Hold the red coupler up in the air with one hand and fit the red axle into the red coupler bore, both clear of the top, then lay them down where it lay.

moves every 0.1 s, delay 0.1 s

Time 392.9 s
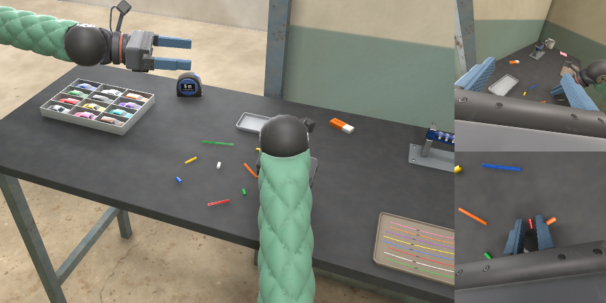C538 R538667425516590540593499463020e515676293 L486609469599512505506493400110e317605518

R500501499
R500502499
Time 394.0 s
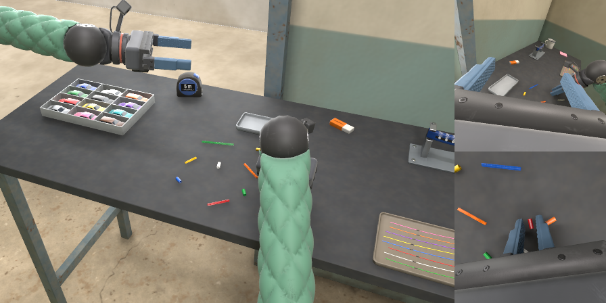C538 R539667425516590540593499463020e515676293 L486609469599512505506493400110e317605518

hold
hold
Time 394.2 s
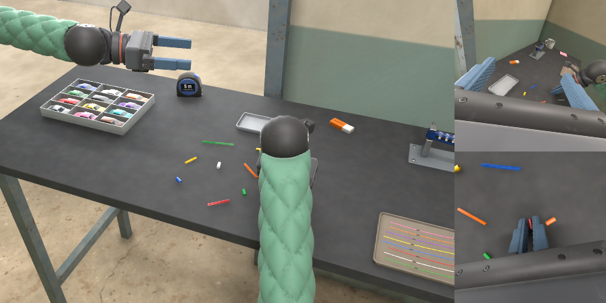C538 R539667425516590540593499463010e515676293 L486609469599512505506493400110e317605518

R500497499 L500498498500500500493
R500491499501499499500 L501499493500500502500
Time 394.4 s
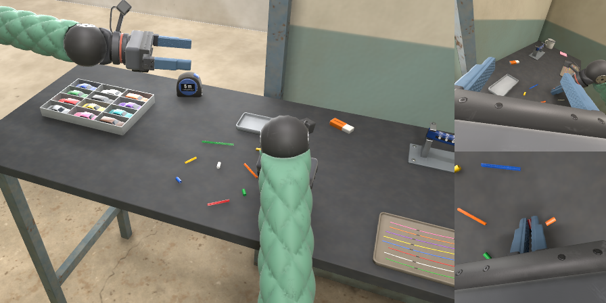C538 R539667425516590540593499463006e515676293 L486609469599512505506493400110e317605519

R500484499502497496500 L502500487500499505487
R501483500505493492500 L504501480499499508500
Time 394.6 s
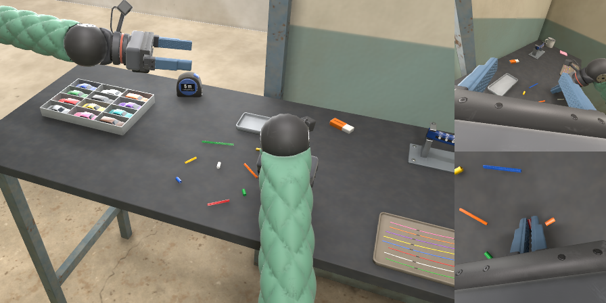C538 R539665425517590541593499464006e515676293 L486609467599514505506492400097e318605519

R501486500507490488500 L505503476499499509493
R501487500507489486500 L505506474499498510500
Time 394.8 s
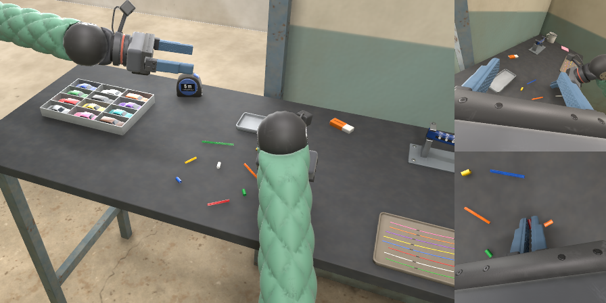C538 R539662425521587545595493469006e516674291 L487610463598520505507492401090e321604520

R501486501507488485500 L504508474499498511494
R500487502507488486500 L504508475499498511500
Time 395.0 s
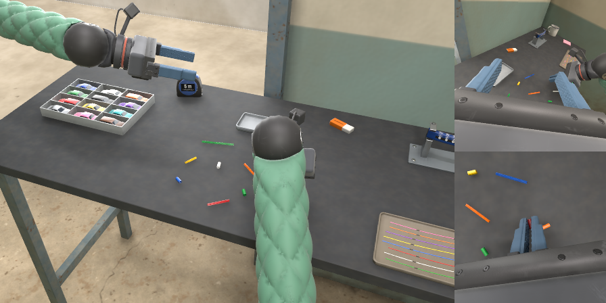C538 R539660426526582551596484477006e517674288 L488612458596527507509492401084e327601521

R500487501508488486500 L504509475499499510493
R500486501508488486500 L504510475499499510500
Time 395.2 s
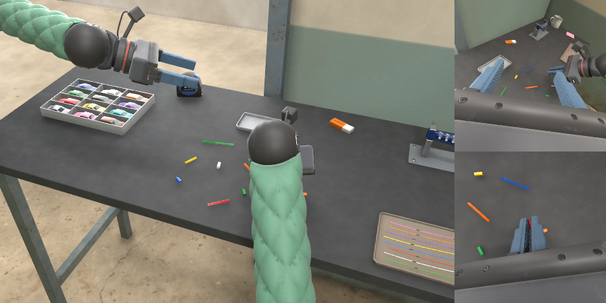C538 R540658426529578556596477483006e517674285 L489613454594533507511492401084e334599521

R500486501508488486500 L503512476499499510493e534485500
R500486502508488486500 L502513476499498511500
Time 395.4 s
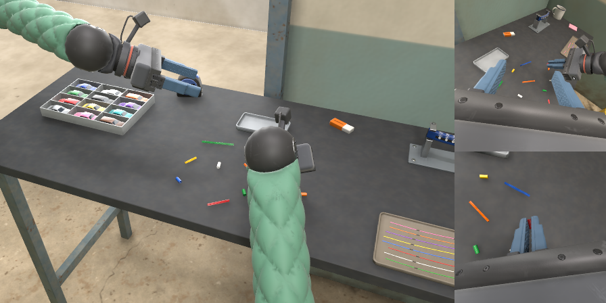C538 R540655427532570564594466491006e517674281 L490616448591542508512492401070e340596522

R500486501508489486500 L502513477499498511494
R500485501507488485500 L502514477499498511500
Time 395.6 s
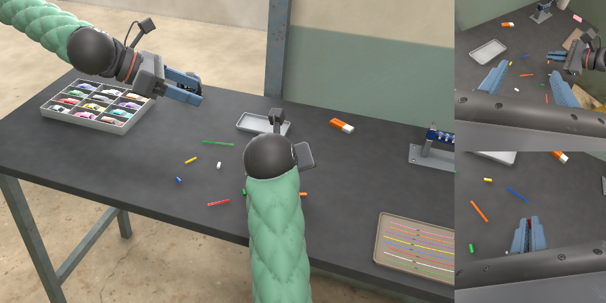C538 R540652427533563570590457497006e517674278 L490619443587548509514492401064e347593522

R499485501507488486500 L502515477499499511493
R499485501508488486500 L502516478499499510500
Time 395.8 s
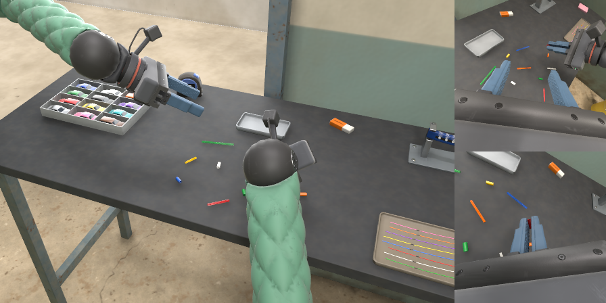C538 R540649428533556576585447502006e517674274 L491623439583555510516493402057e354590521

R498486501508488486500 L502517479499498510493
R498486501508488486500 L502517479499498511500
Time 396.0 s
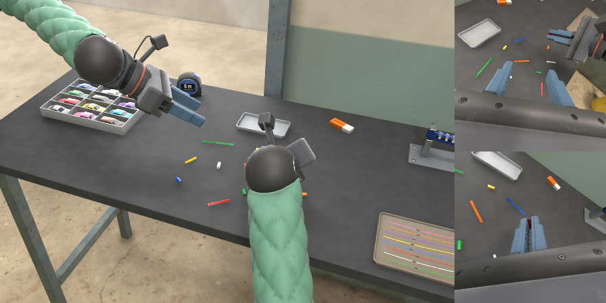C538 R540647428531549582579439506006e517674271 L491626435579561510517493402050e360588521

R498486500508488486500 L502518479499499511494
R498486500508488486500 L502519480499499511500
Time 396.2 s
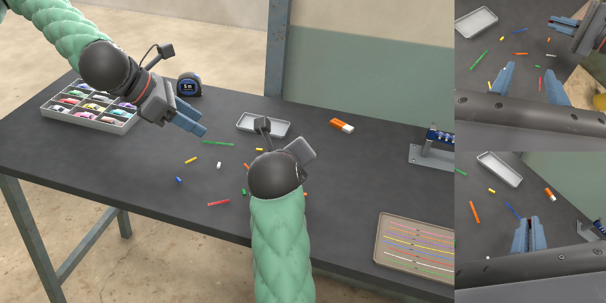C538 R540644429529541587571430509006e517674268 L492630430573567510519494402044e368586519

R498486501507488486500 L501519482499498510493e532492493
R497486501507488486500 L501519482499498510500
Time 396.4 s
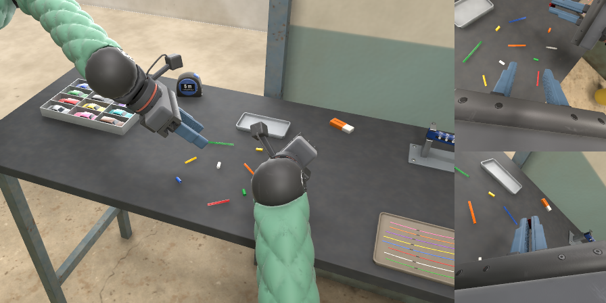C538 R539641429525534591563423511006e517673265 L492635427568573510520495402037e374585518

R497485500508488486500 L501519483499499510500
R497486499508488486500 L502521483499499511500
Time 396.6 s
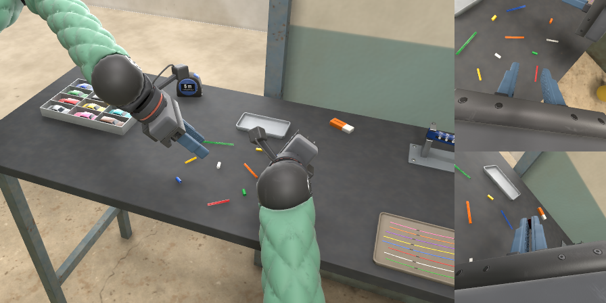C538 R539639429520527594553416513006e518671262 L493639423562578511522496403037e381582516

R497486500507488486500 L502521485499498511500
R496486500507488486500 L502521486499498510500
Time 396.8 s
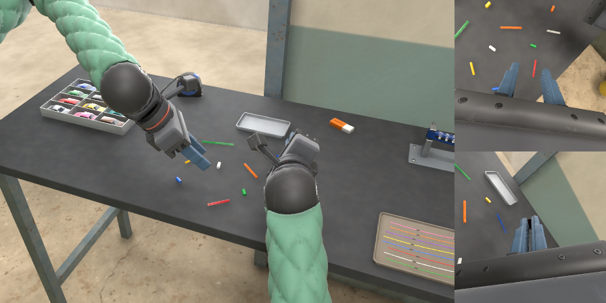C538 R538636430514520597543411512006e519668259 L493644420556582511523497403037e387582515

R496485500507488486500 L502522487499498510500
R495487500507489486500 L502522489499499510500
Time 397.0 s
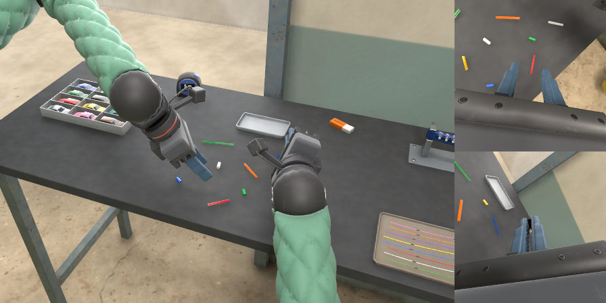C538 R538633430507514599532406511006e521664257 L494649417550586511525498403037e393582513

R496488499507489487500 L503521491499499509500
R496488499507489487500e501498503 L503518494499499507500
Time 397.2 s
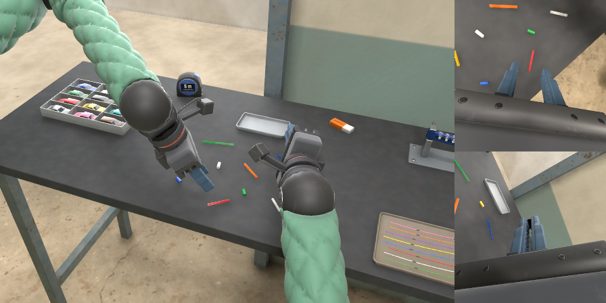C538 R537631430501509600522403508006e523658254 L495654415543590511526499403037e398583511

R497487499506490487500e493524513 L503515496500499504500
R494490500506491489500e488537518 L503512498500500502500
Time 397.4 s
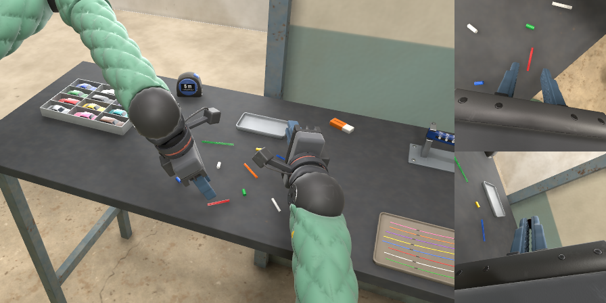C538 R537629430493505600512401505006e524654254 L495658414539592510527500404037e402584510

R495490500505492491500 L503508499
R496493499504495494500 L502504500
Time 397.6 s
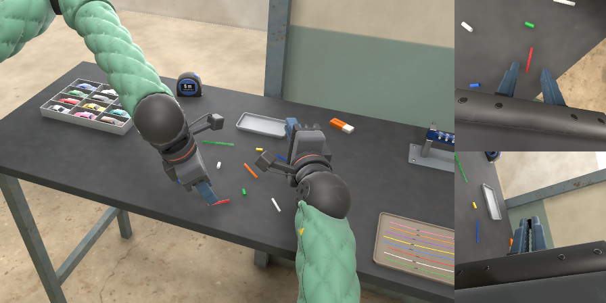C538 R536627430487501599505400502006e522660256 L496661414538592510527500404037e404585509

R497496499502497497500
L499499499
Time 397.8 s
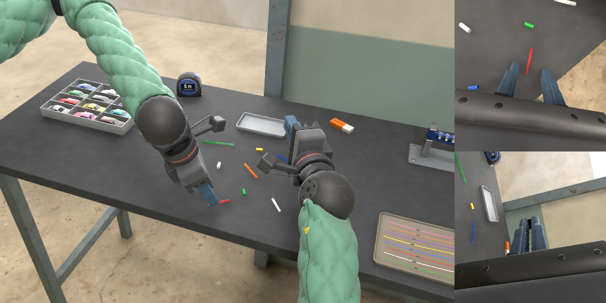C538 R535626430484500599501400500006e520665259 L497662414538592510527500404037e404586509

hold
R500498499
